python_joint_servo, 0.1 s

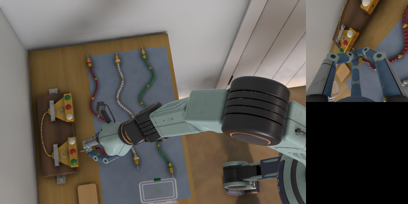R joints 20 32 114 132 24 31, 560 -147 44, 68 4 -73, -73 -3 -68, 1, tips 0 -6 142, 10 0 145, -10 0 145. Torso joints 227. Base. Camera 429 124 1299, -4 -29 -96, -99 10 1
arm.servo_j([0.352, 0.557, 1.998, 2.304, 0.426, 0.539])
arm.gripper.move(0.001)
arm.move_thumb(0.000, -0.006, 0.142)
arm.move_index(0.010, 0.000, 0.145)
arm.move_middle(-0.010, 0.000, 0.145)
torso.move(0.227)
base.move(0.000, 0.000, 0.000)

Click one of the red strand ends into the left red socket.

arm.servo_j([0.345, 0.564, 1.976, 2.292, 0.416, 0.557])
arm.gripper.move(0.016)
arm.move_thumb(0.000, 0.008, 0.133)
arm.move_index(-0.018, -0.010, 0.124)
arm.move_middle(0.017, -0.010, 0.124)
